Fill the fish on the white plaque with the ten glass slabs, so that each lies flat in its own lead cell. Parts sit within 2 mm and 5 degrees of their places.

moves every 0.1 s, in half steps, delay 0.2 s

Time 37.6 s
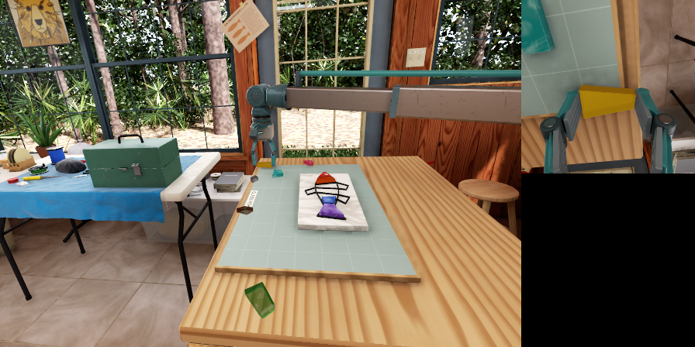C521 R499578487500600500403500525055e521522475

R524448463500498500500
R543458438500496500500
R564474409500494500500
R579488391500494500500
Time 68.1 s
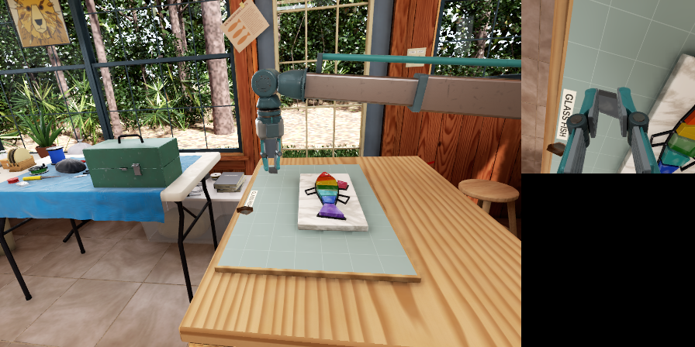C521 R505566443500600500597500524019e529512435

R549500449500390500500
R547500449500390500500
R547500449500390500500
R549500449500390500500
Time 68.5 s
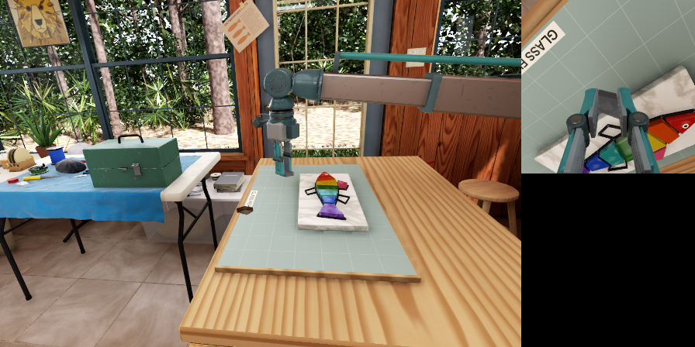C521 R512566435500600500569500572019e537512427

R549502449498392500500
R544506453500402500500
R537512459500414500500
R527516472500438500500
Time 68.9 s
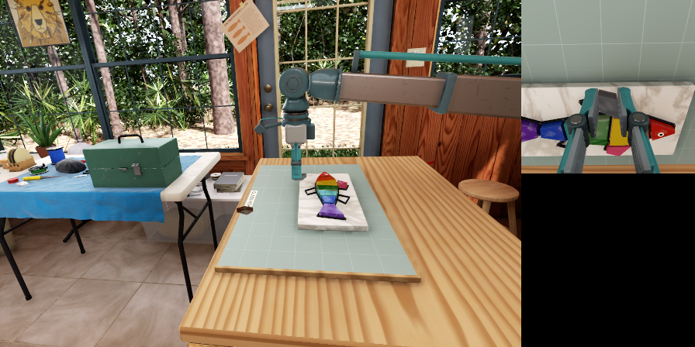C521 R521566425500600500505500600019e545512419

R517516483500462498500
R508510491500480500500
R503504496500492500500
hold
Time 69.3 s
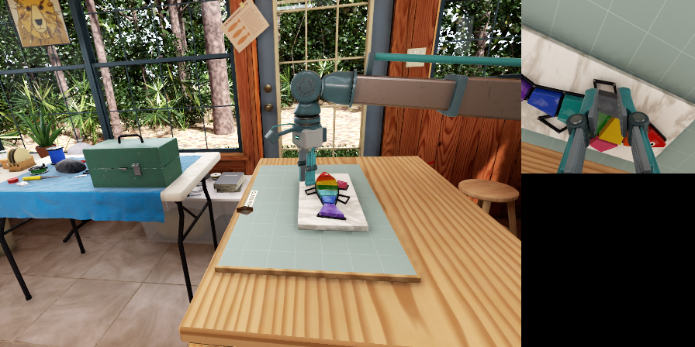C521 R526569420500600500465500594019e550514414

hold
R500506500
R500512500500498500500
R500518500
R500522500
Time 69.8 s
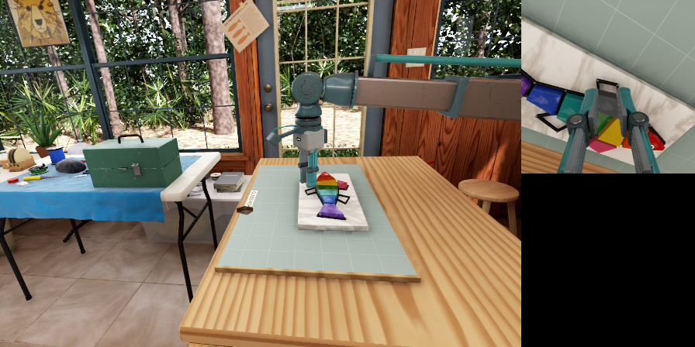C521 R527569419500600500462500592019e551515413

R500520500
R500516500
R500510500
hold
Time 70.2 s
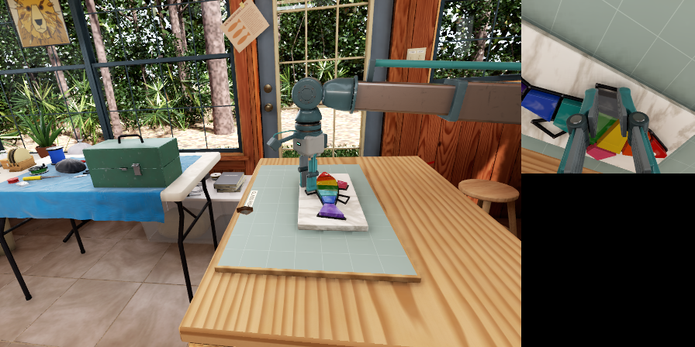C521 R527573419500600500461500592019e551518413

hold
hold
R500500500500500500510
R500500500500500500506
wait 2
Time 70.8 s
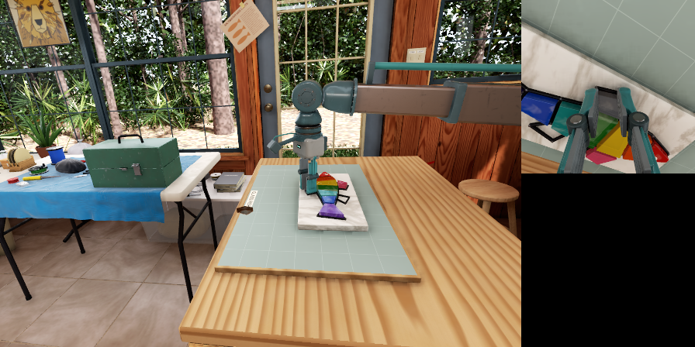C521 R527574419500600500461500592019e551519413

hold
hold
R500496500
R500488500
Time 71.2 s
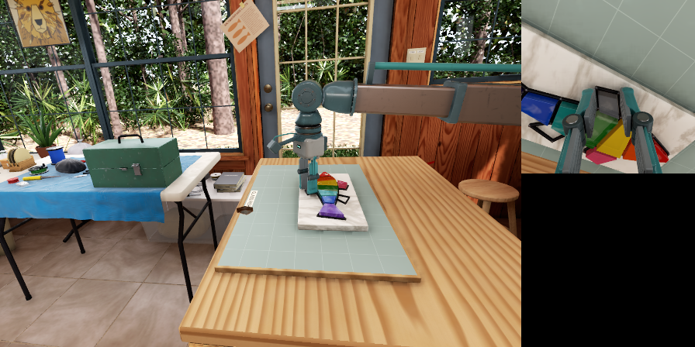C521 R527574419500600500461500592025e551519413

R498476500
R492466497500498500500
R473466490500492500521
R447476479500484500500
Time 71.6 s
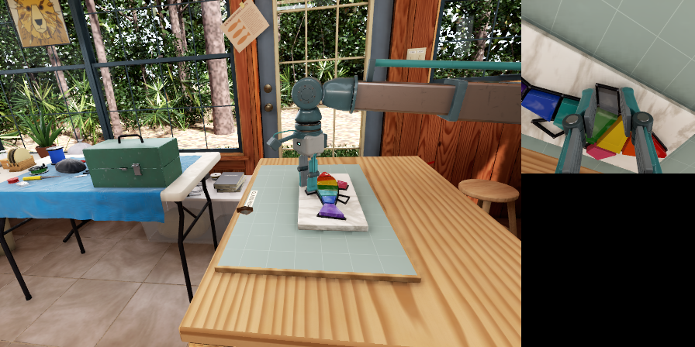C521 R527572419500600500461500592026e551517413

R414486468500474500500
R387494457500466500500
R370498452500462500500
R362500449500460500500
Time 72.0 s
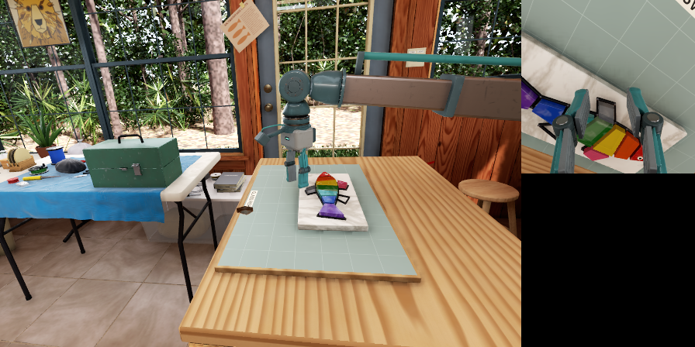C521 R517567415500600500452500587045e543513411

R368506452500462500500
R380514456500464500500
R407518464500472500500
R437520476500482502500
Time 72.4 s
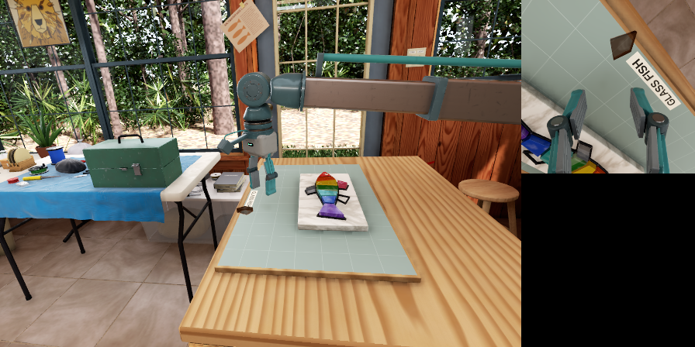C521 R494568407500600500433500574046e521513404

R466516486500490502500
hold
hold
hold
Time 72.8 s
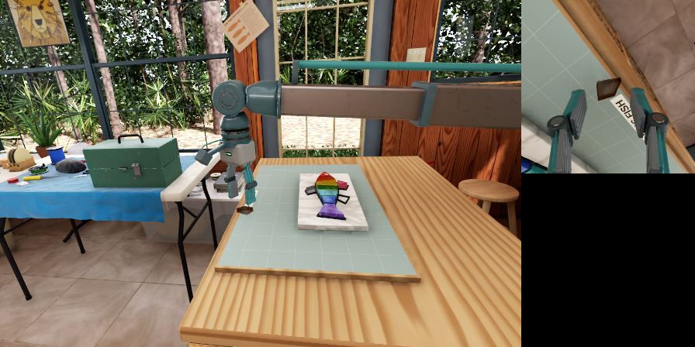C521 R484571403500600500426500567046e509516400

hold
R500506500
R500514500
R500524500
R500532500
R500530500
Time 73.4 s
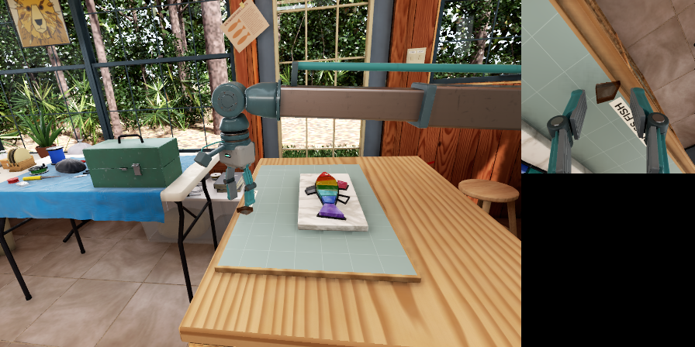C521 R484572403500600500425500566046e508517400

R500526500
R500518500
R500510500500500500477
hold
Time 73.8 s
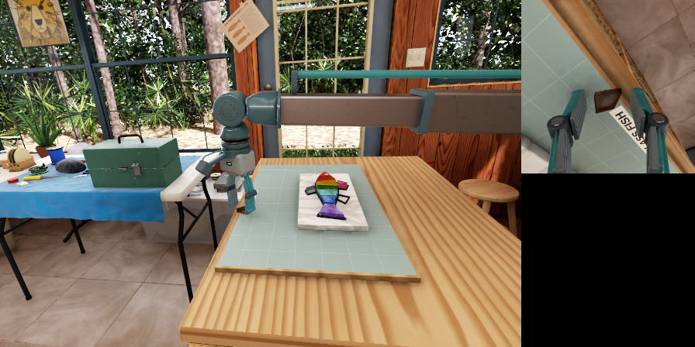C521 R484577403500600500425500567046e508521400

hold
hold
hold
hold
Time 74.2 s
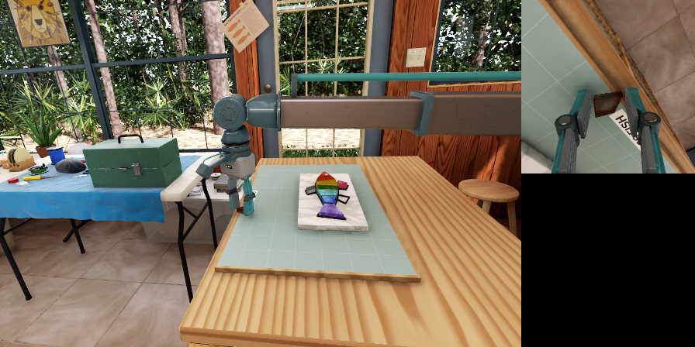C521 R484578403500600500425500567030e508522400

R500498500500500500492
R500488500
R500474498
R506456499500494500500
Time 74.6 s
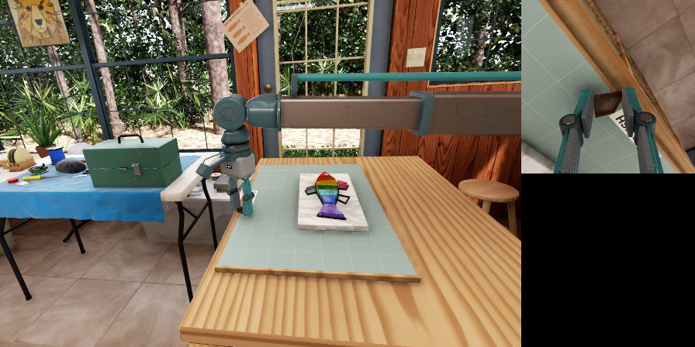C521 R484578403500600500425500567029e508522400

R518446499500486500500
R548448502500466500500
R581458503500442500500
R617474505500416500500
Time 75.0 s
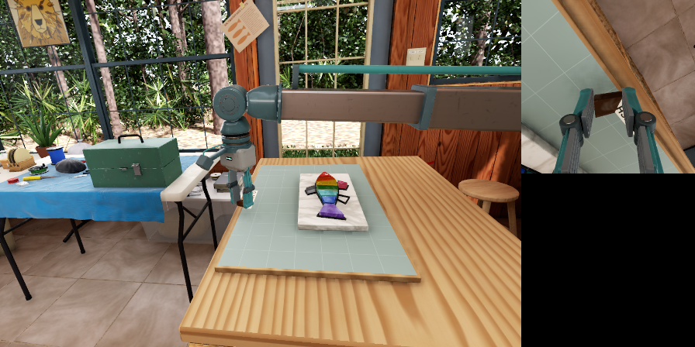C521 R485572403500600500423500564029e509517400

R641488505500398500500
R655496505500386500500
R661500504500382498500
R661500504500380498500
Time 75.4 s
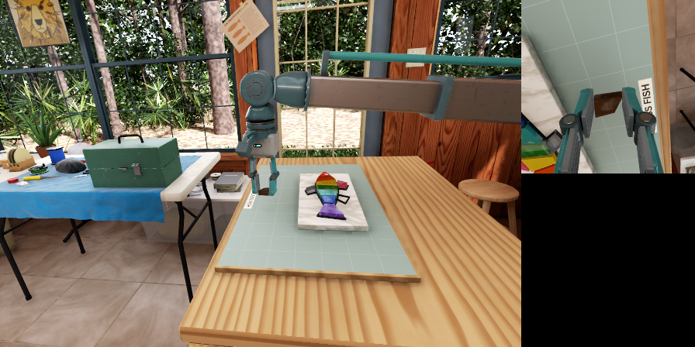C521 R501566404499600500404499527029e526512400

R659502506500382498500
R647508504500390500500
R629514503500404500500
R591516503500430500500
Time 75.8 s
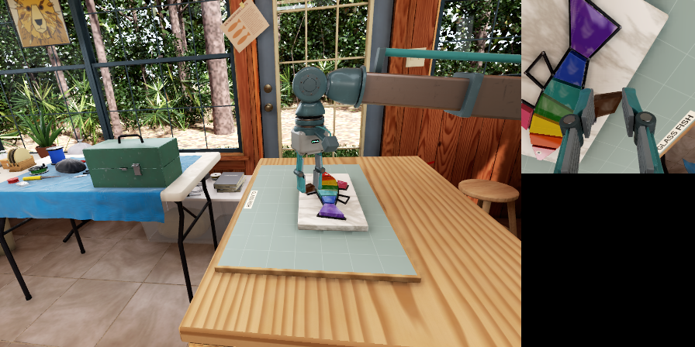C521 R528566404500600500408500460029e553512400

R556516503500456498500
R526510502500478498500
hold
hold
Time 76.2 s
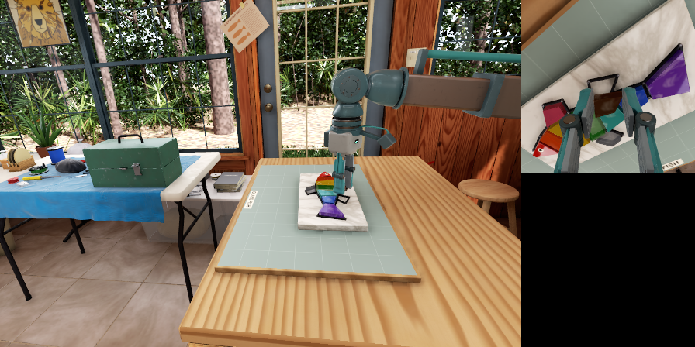C521 R546569405499600500435499424029e571515400

hold
hold
R500506500
R500512500
R500518500
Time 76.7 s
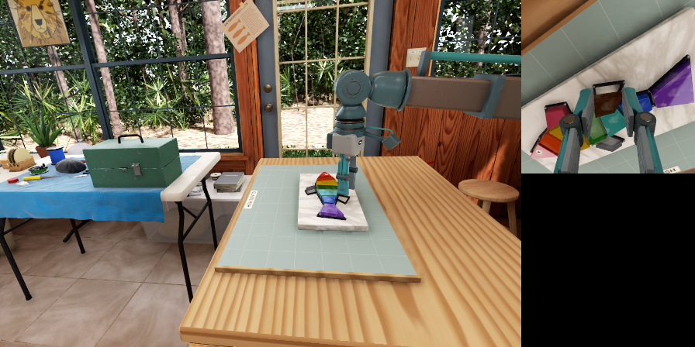C521 R547569405500600500438500421029e572515400

R500520500
R500520500
R500516500
R500510500
